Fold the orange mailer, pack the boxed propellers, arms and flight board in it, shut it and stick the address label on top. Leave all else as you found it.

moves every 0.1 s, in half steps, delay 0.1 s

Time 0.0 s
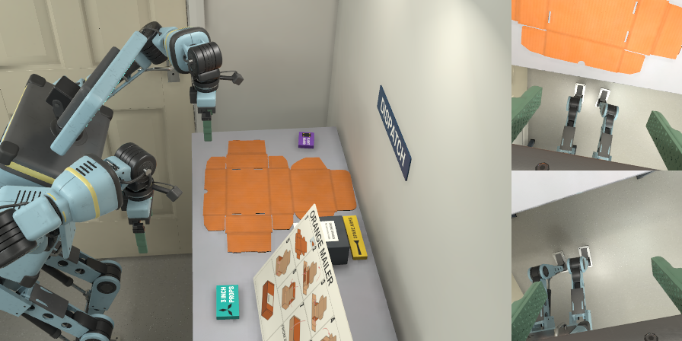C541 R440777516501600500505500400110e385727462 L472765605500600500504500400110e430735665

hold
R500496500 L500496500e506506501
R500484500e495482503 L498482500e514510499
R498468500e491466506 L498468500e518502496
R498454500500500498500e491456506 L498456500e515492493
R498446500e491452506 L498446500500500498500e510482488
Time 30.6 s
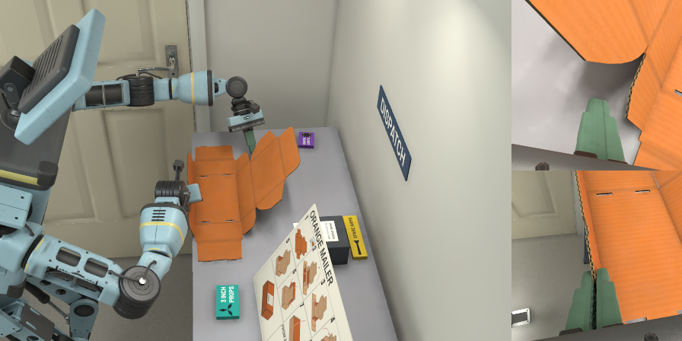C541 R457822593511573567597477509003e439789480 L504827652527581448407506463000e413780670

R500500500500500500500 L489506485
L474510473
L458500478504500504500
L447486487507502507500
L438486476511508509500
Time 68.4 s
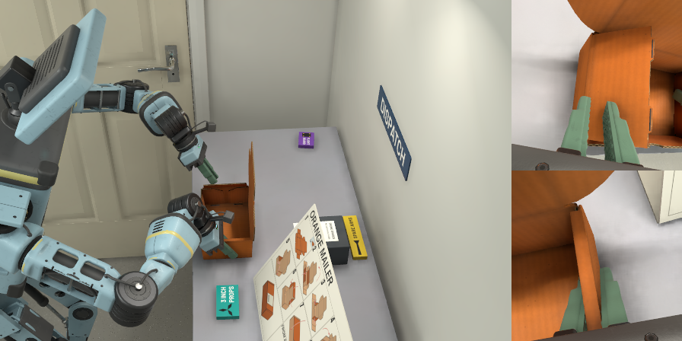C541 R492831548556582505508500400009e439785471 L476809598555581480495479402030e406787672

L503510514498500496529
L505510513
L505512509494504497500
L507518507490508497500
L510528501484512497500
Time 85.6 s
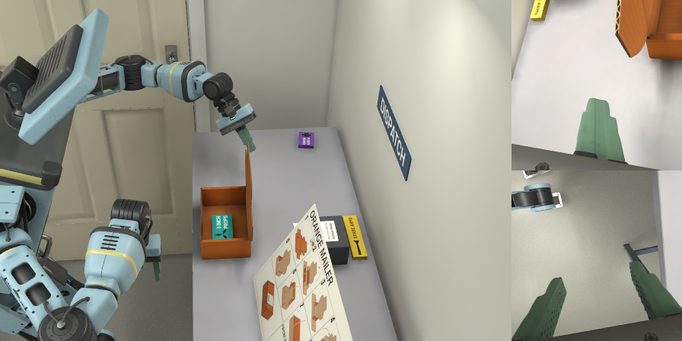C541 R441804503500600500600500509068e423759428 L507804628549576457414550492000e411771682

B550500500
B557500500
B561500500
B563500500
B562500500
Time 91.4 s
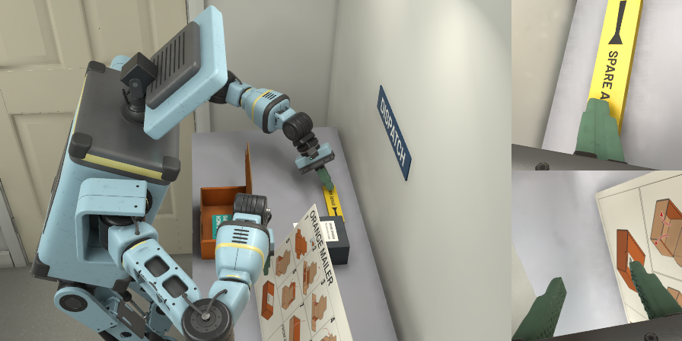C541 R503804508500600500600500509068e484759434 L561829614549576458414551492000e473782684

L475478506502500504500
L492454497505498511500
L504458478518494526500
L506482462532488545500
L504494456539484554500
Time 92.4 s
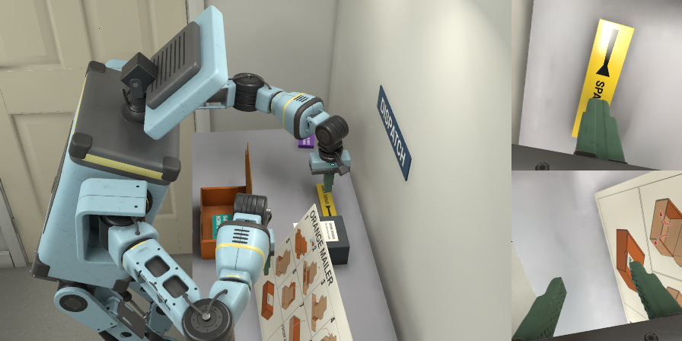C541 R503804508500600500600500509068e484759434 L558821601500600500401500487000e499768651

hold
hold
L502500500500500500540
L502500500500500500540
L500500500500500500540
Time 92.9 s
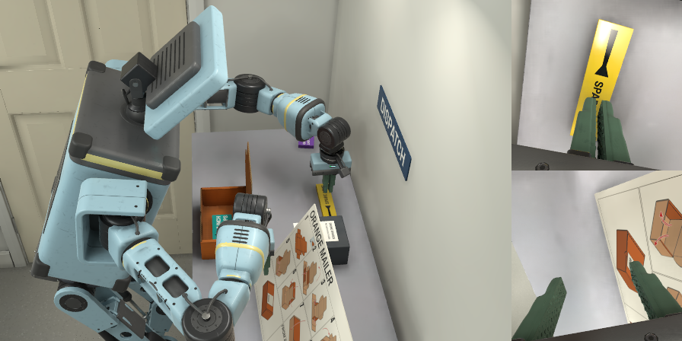C541 R503804508500600500600500509068e484759434 L559821602500600501401500487019e499768650

L500500500500500500540
L500502500500500500533
hold
hold
hold
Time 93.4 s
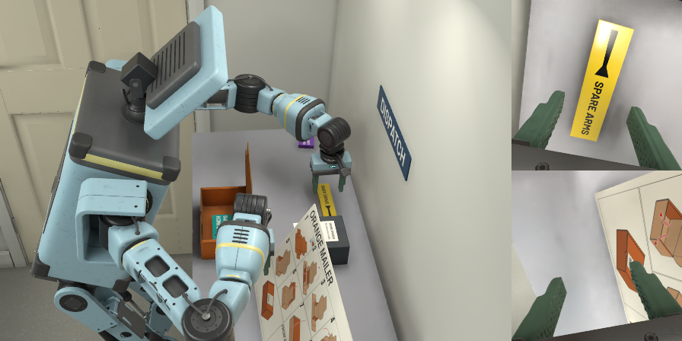C541 R503804508500600500600500509068e484759434 L559821602500600501401500487066e499768650

L500502500
L498520500500502500500e498502500
L498540498500504500500
L500546498500504500500
L500544500
L500534502500502500500
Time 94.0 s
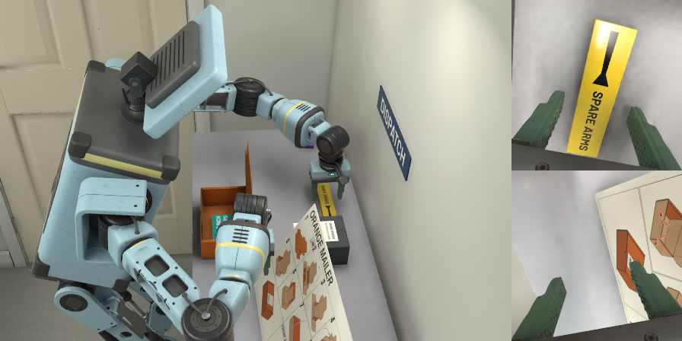C541 R503804508500600500600500509068e484759434 L559830601500600501401500489066e498772649

L500526500
L500514500
hold
hold
hold
L500500500500500500496
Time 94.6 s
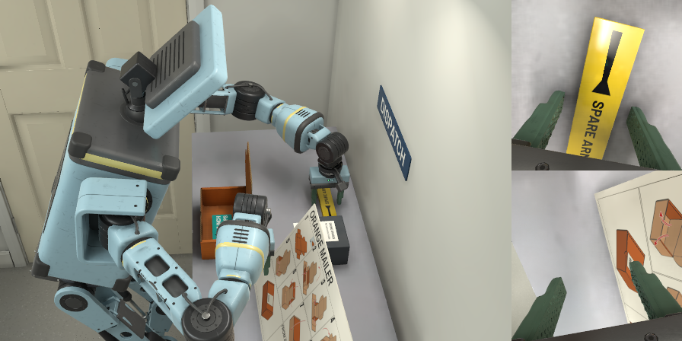C541 R503804508500600500600500509068e484759434 L558834601500600501400500490066e498773649

hold
L500500500500500500496
hold
L500500500500500500496
hold
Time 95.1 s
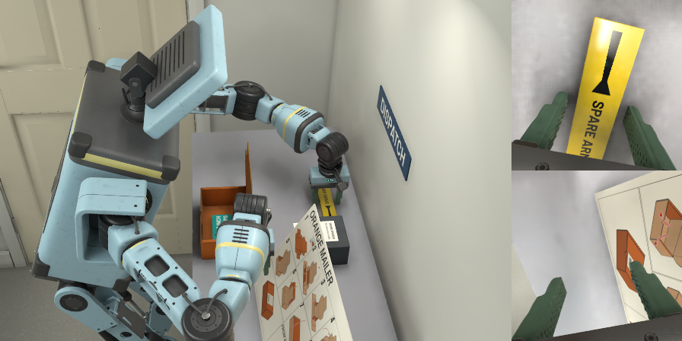C541 R503804508500600500600500509068e484759434 L558834601500600501400500490055e498773649

L500500500500500500496
hold
L500500500500500500496
hold
L500500500500500500496
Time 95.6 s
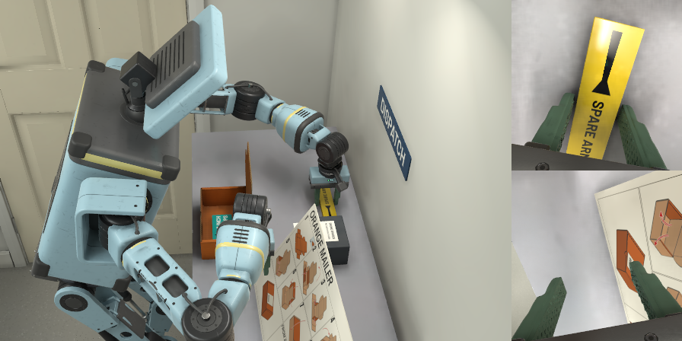C541 R503804508500600500600500509068e484759434 L558834601500600501400500490047e498773649

hold
L500500500500500500496
hold
L500500500500500500496
hold
L500480500
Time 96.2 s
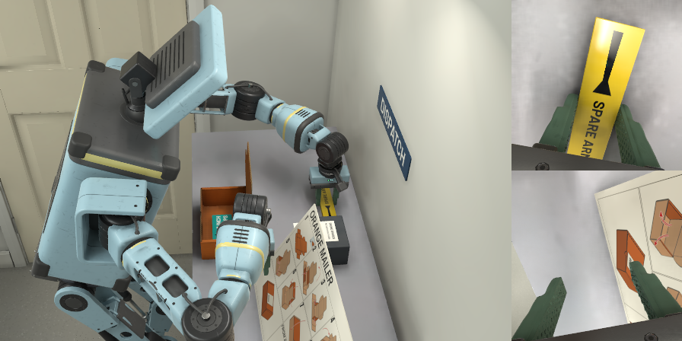C541 R503804508500600500600500509068e484759434 L558834601500600501400500490039e498773649

L500448500
L500418500
L500402498e507450507
L500394498e508444503
L500392500e506444499
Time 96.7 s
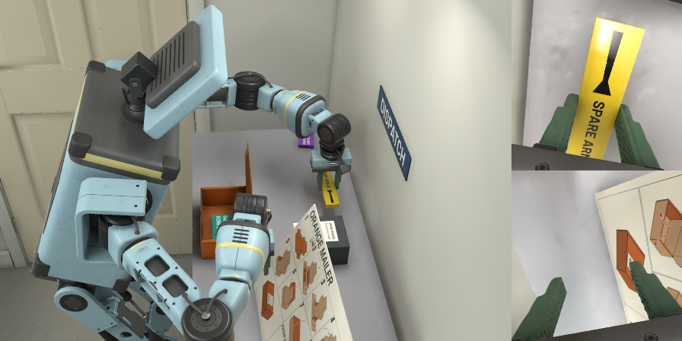C541 R503804508500600500600500509068e484759434 L558809601500600501400500490039e499763651

L502392500e505444494
L500394498e505446490
L500394498e503446488
L502392500e499432486
L496394498498498500500e497422486
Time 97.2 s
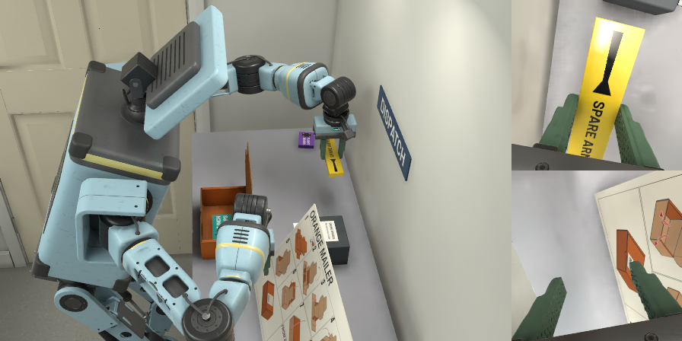C541 R503804508500600500600500509068e484759434 L558782601500600501400500491039e500746648

L488394495e491414487
L469410489500500500500e482418500
L442428478e476430520
L418456470500500498500e475452530
L407480465e477472536
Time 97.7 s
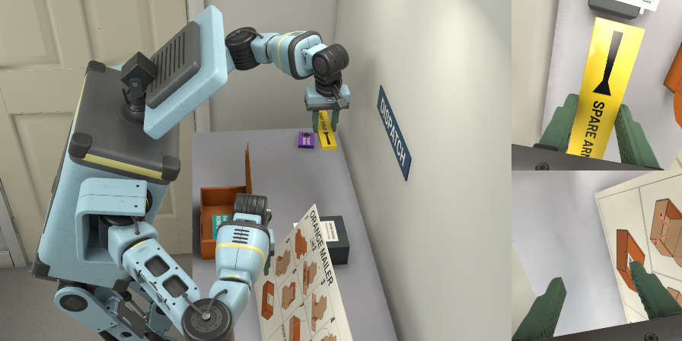C541 R503804508500600500600500509068e484759434 L543759596502600501401502490039e495726651

L401498463e481484532
L401500463500502500500
L401496461
L399502460498500500500
L399500460498500498500e492484501
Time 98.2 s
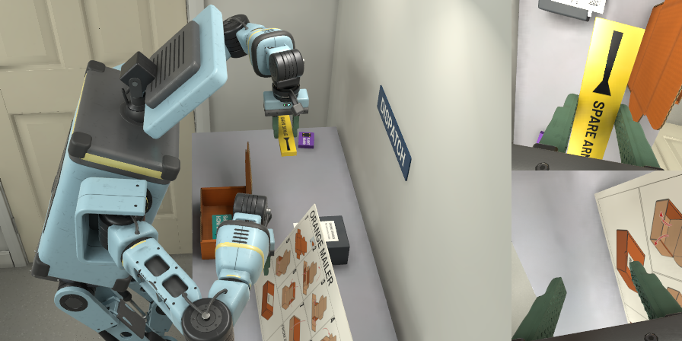C541 R503804508500600500600500509068e484759434 L518759587503600501400503491039e491723657

L399500462e492480495
L399500460e495478487
L401502461498502500500e494472479
L405516463e500482476
L413540466500500500500e509494473
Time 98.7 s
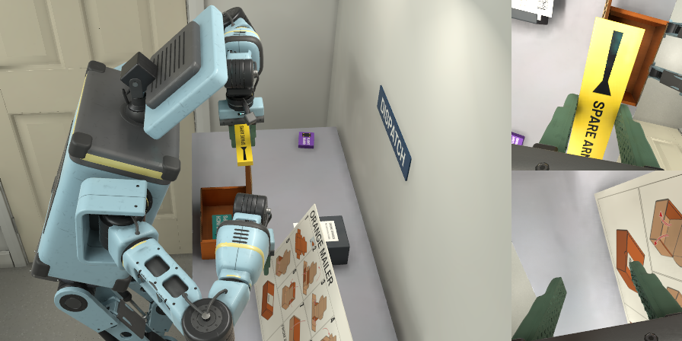C541 R503804508500600500600500509068e484759434 L491761577505600501400505491039e489716653

L436566474e514508475
L465592485498502500500e526540482
L486604495e531562487
L494606499500500500500
L498606500
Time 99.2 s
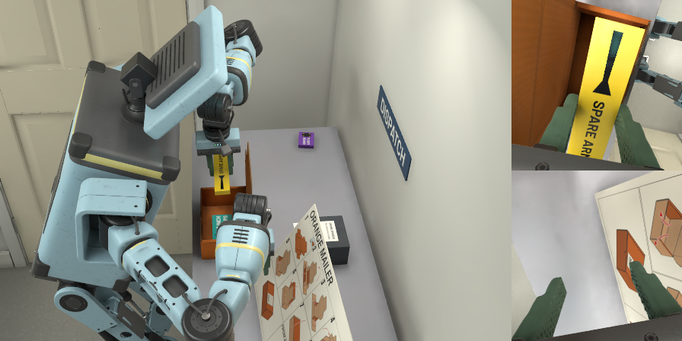C541 R503804508500600500600500509068e484759434 L482786573505600501400505491039e496727648

L500608500
L500600500
L500584500e513544491
L500558500
L500526500
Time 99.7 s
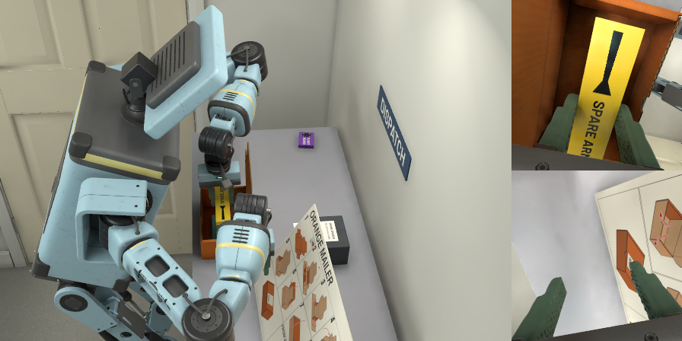C541 R503804508500600500600500509068e484759434 L482811573505600501401505491039e500740646

hold
hold
L498532498
L498564496
L498572496500502500500
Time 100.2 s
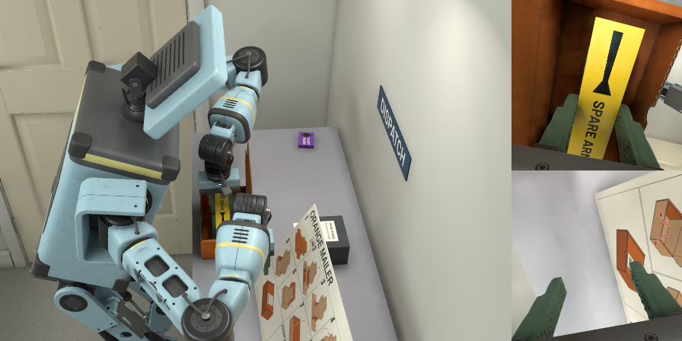C541 R503804508500600500600500509068e484759434 L481820573505600501400505492039e501746644

L498562496
L498546498
L500528500
L500512500
L500504500
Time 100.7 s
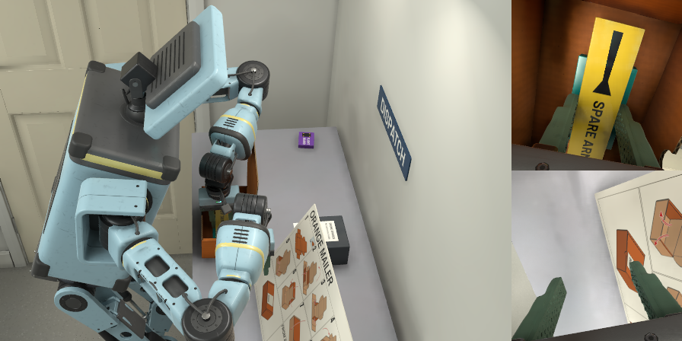C541 R503804508500600500600500509068e484759434 L481829572505600501400505492039e502753642

hold
hold
L500500500500500500531
hold
hold
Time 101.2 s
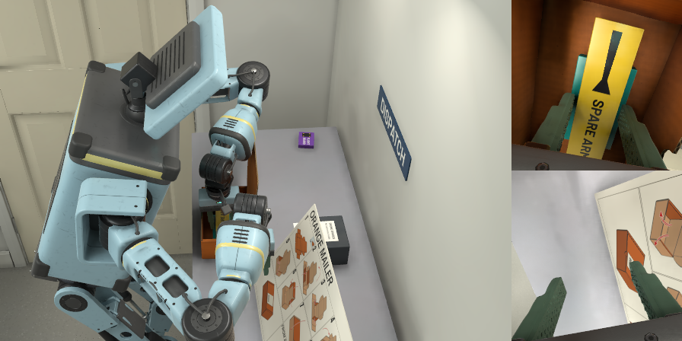C541 R503804508500600500600500509068e484759434 L481829572505600501400505492061e502753642

hold
L500494500
L500464500e498470502
L500430500e495448508
L500406500e491436509
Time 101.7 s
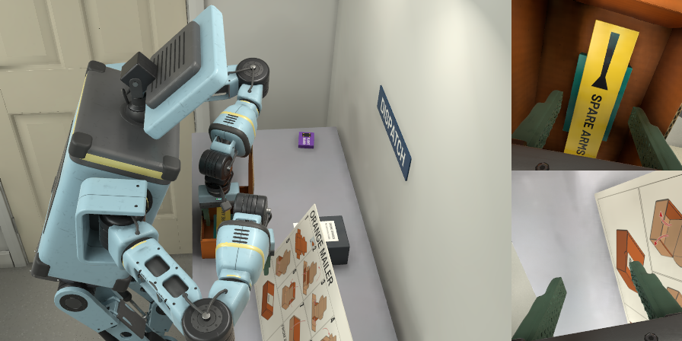C541 R503804508500600500600500509068e484759434 L481821572505600501400505492070e502747643

L500398502
L501396512
L501402530
L500428562500502502500
L500454588500504502500
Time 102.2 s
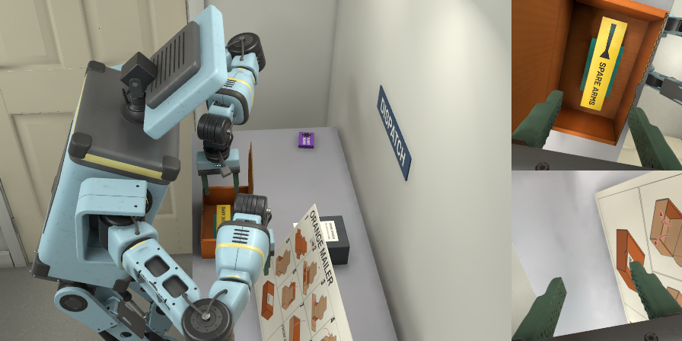C541 R503804508500600500600500509068e484759434 L481795580505600501400505493070e495733654

L500468602502504504500
L500474606503504508500e431504610
L500476606503504512500e422512607
L502476607503504512500e416516599
L508482607499504508500e405524591
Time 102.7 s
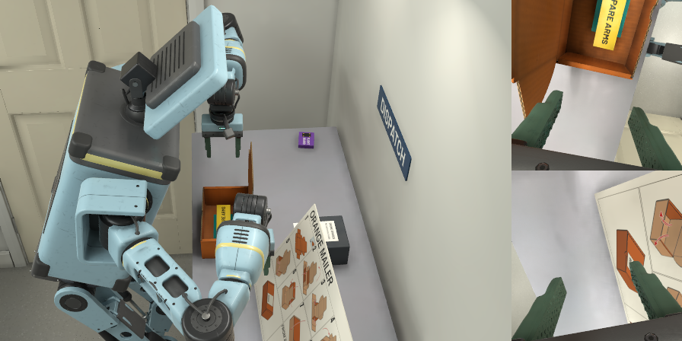C541 R503804508500600500600500509068e484759434 L481787608497600502400497497070e475735684

L516490606498504502500e400530583
L531502601499504494500
L549518593501504488500
L565534580
L574542569502502498500
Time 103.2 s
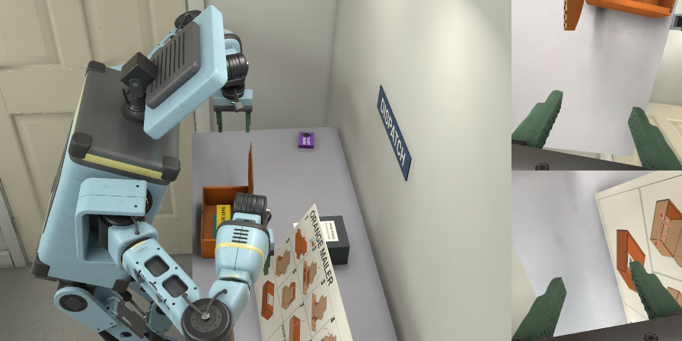C541 R503804508500600500600500509068e484759434 L494791636501600500400501501070e453744701

L578548564
L579550562502502500500
L578550564e508510497
L581548562502504498500
L581548562
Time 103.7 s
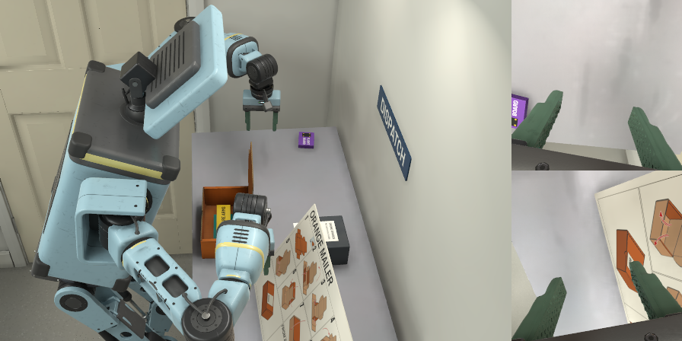C541 R503804508500600500600500509068e484758434 L513801651501600500400501503070e453749701

L579552562500502500500
L579550562500502500500
L579550562502504500500
L579550562
L579548560502502500500
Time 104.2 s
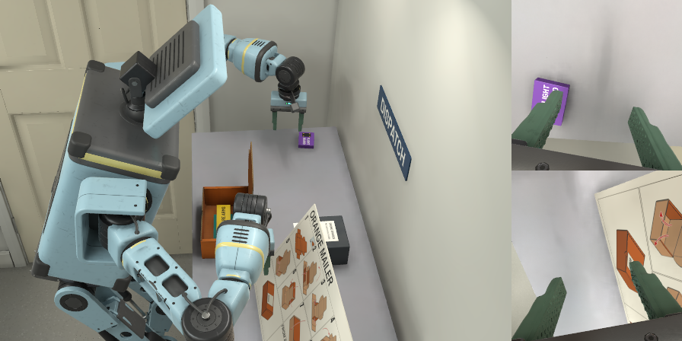C541 R503804508500600500600500509068e484759434 L536816670500600500400500506070e462754697

L569542553e547512470
L556536543502502498500e539508474
L534520525
L513508507
hold
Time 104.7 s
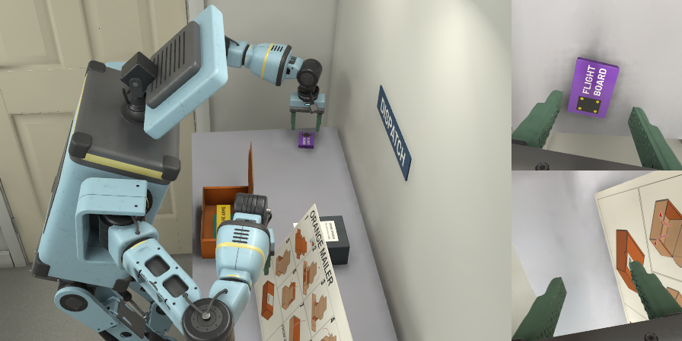C541 R503804508500600500600500509068e484759434 L546822678500600500400500507070e471757691

hold
hold
hold
L504528500500502500508
L506554503
L504556502
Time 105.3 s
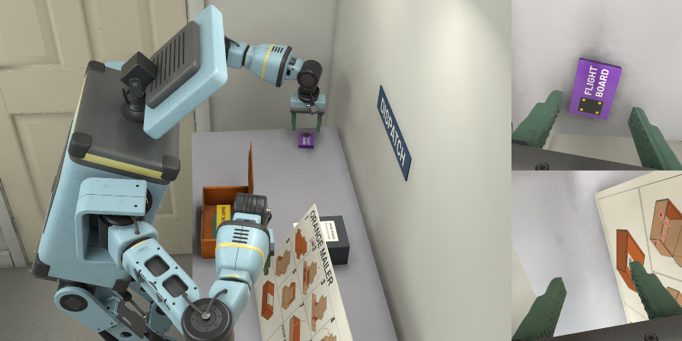C541 R503804508500600500600500509068e484759434 L547826678500600500400500508077e472759690

L502540502
L500520500500502500500
L500506500
hold
hold
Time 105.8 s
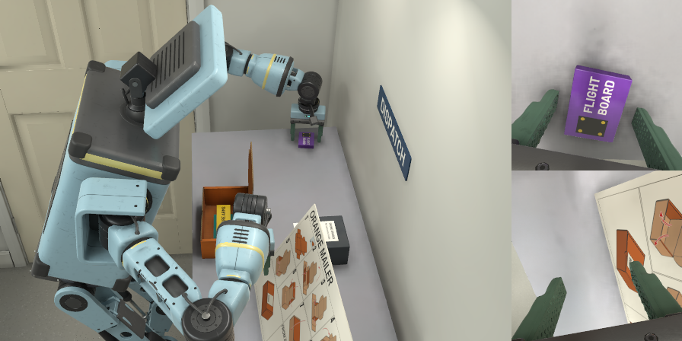C541 R503804508500600500600500509068e484759434 L547833678500600500400500509078e473762689

L500500500500500500496
hold
L500500500500500500496
hold
L500500500500500500496
hold
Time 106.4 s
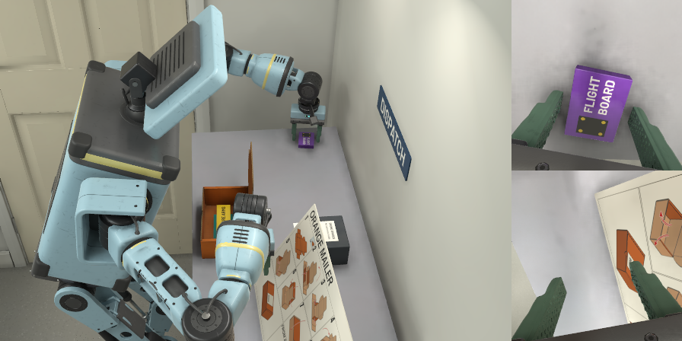C541 R503804508500600500600500509068e484759434 L547833678500600500400500509066e473762689

L500500500500500500496
hold
L500500500500498500496
hold
L500500500500500500496
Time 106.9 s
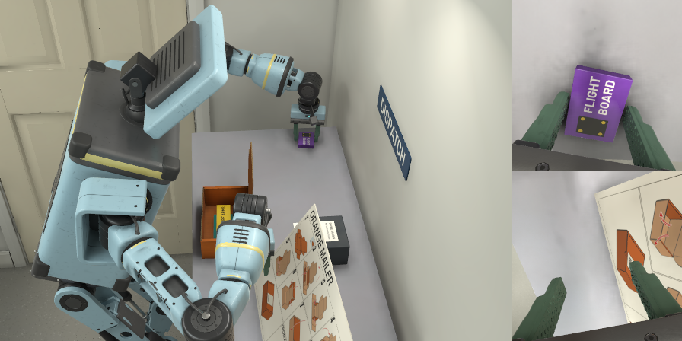C541 R503804508500600500600500509068e484759434 L547833678500600500400500508058e473762689

hold
L500500500500500500496
hold
L500500500500500500496
hold
L500496500
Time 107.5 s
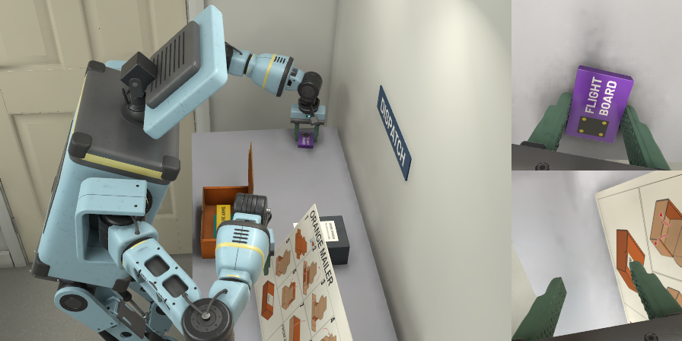C541 R503804508500600500600500509068e484759434 L547833678500600500400500508051e473762689

L500476500
L500456500
L500448500
L500454500
L500474500
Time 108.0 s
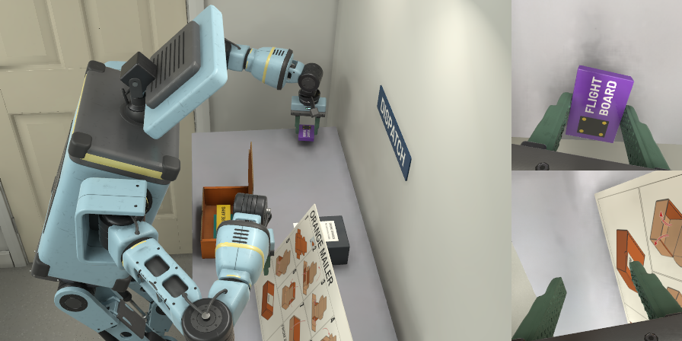C541 R503804508500600500600500509068e484759434 L547823678500600500400500508051e471758690

L500492500
hold
hold
B499500500
B492500500
B481499500
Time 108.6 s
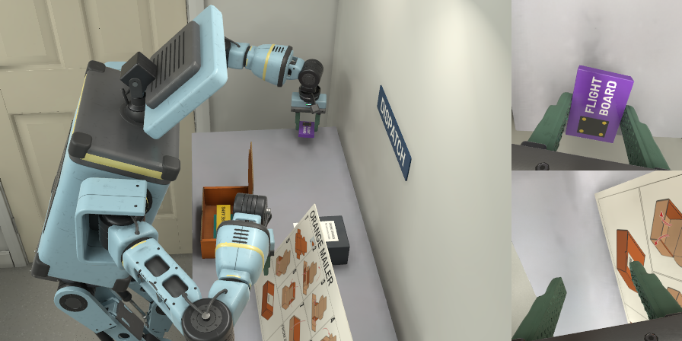C541 R501805508500600500600500509068e483759434 L546822678500600500400500508051e470758690

B468499499
B455499499
B446498499
L496498500 B442498500
B440498499
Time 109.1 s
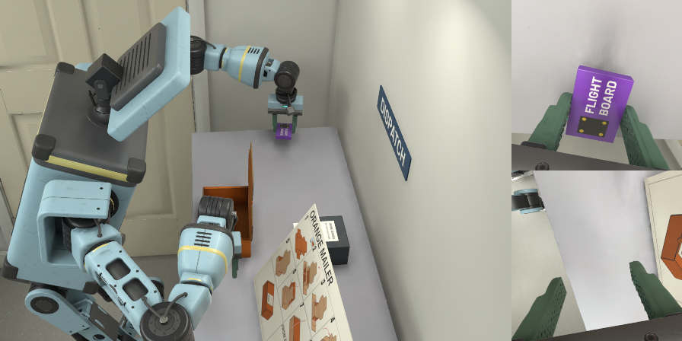C541 R477804505500600500600500509068e458759431 L521822675500600500400500508051e446758687

B441498499
B445498499
B453498500
B464499500
B477499499
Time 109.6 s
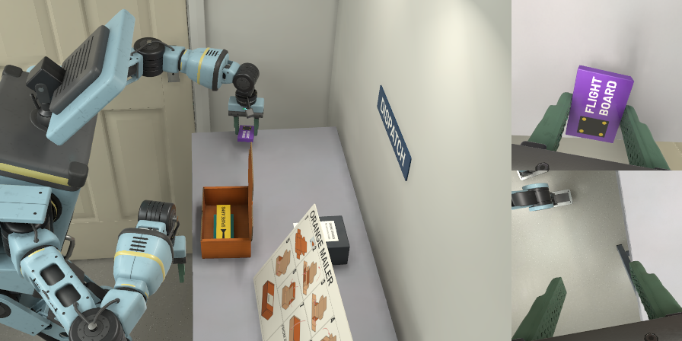C541 R447804501500600500600500509068e430759427 L492821670500600500400500508051e418758684

B490500499
hold
hold
hold
hold
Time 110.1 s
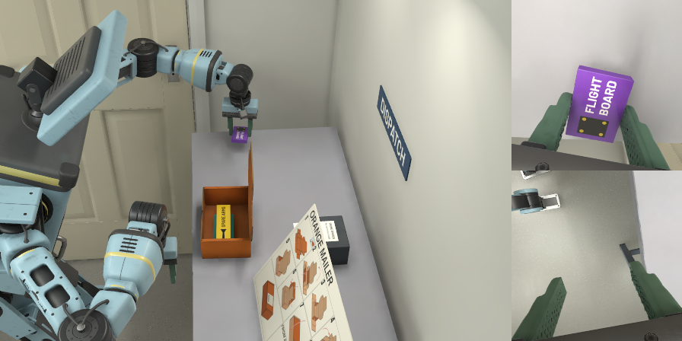C541 R447804501500600500600500509068e427759427 L492822670500600500400500509051e416758683

hold
hold
hold
L493490467500498498500
L482480434500494498500
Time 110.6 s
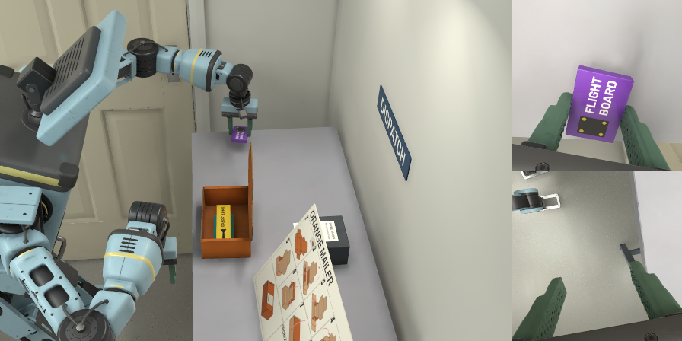C541 R446804501500600500600500509068e427759427 L491821668501600500400501508051e416758684

L477474414500492498500
L474474403498490498500
L475474399498490498500e507486495
L477472400498492496500e515482489
L479474398498492496500
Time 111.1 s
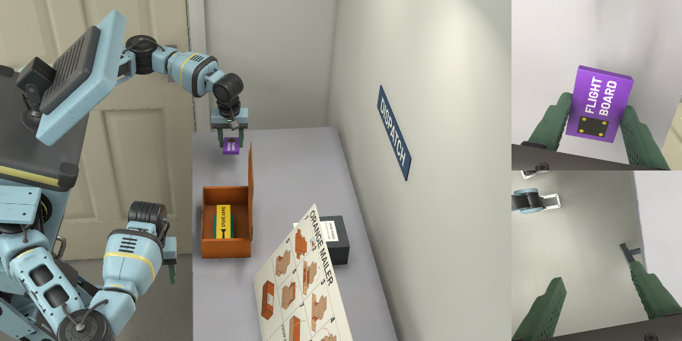C541 R446804501500600500600500509068e427759427 L484814642504600500400504499051e417754683

L481480398498492498500
L487482396
L491488395500496500500e546492454
L497494393e551492444
L503498394e552496438
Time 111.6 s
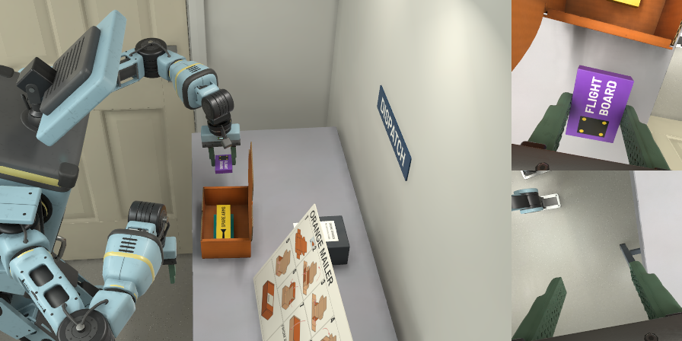C541 R446804501500600500600500509068e427759427 L481810613505600500400505494051e428752672

L505502392e552502430
L505500392e549500426
L505502394e545500422
L505502396e541502419
L506502408e533502427
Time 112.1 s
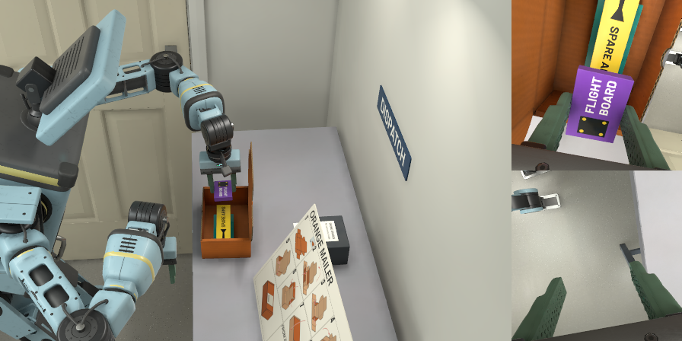C541 R446804501500600500600500509068e427759427 L482810583505600500400505494051e441753650

L505500424
L502500458
L501500488
hold
L500500502
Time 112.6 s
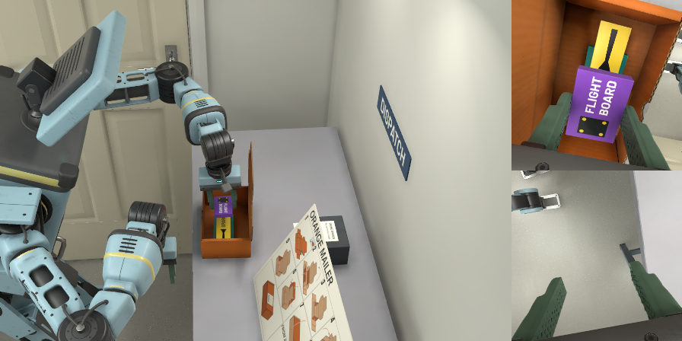C541 R446804501500600500600500509068e427759427 L482810573505600500400505494051e445753642

hold
hold
L500528500
L498556500
L498560500
L498548500
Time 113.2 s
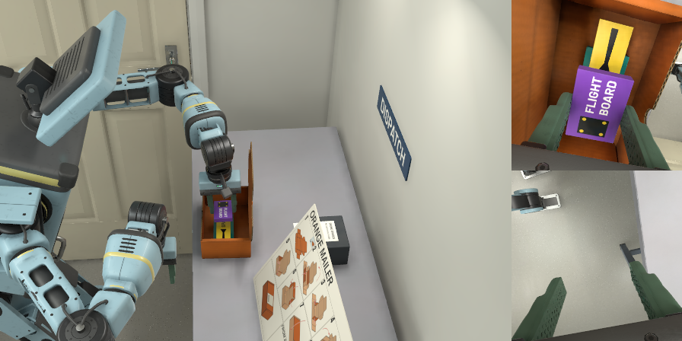C541 R446804501500600500600500509068e427759427 L482819573505600500400505495051e444758641

L498534500500502500500
L500522500
L500512500
hold
L500500500
